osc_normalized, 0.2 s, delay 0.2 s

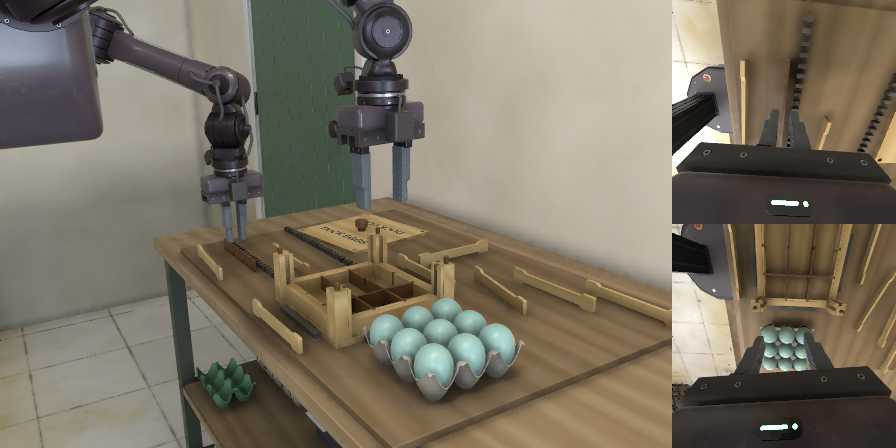R 449 -181 221, -1 0 -100, 100 9 -1, 53. L 417 270 63, 0 0 -100, 100 -4 0, 14. Base. Camera -20 -838 416, 50 82 -28, 85 -52 -3

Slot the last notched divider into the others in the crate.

[0.014, -0.241, -0.244, 0.004, 0.005, -0.479, 0.04, 0.000, 0.000, 0.000, 0.000, 0.000, 0.000, 0.74, 0.000, 0.000, 0.000]
